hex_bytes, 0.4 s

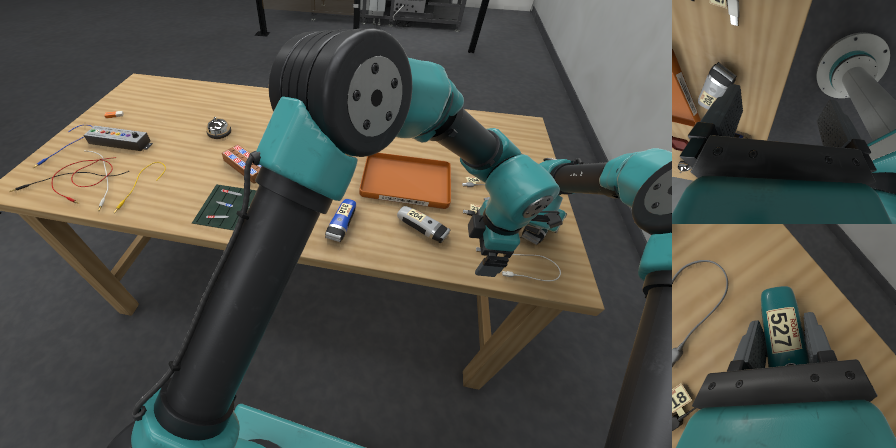R 553 687 617, 59 67 46, 71 -15 -69, 47. L 305 575 431, 2 99 11, -12 11 -99, 94. Camera 718, 0 76 66, 100 0 0

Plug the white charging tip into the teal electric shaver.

8C59416EA8698147A4AB9800800800800800800000
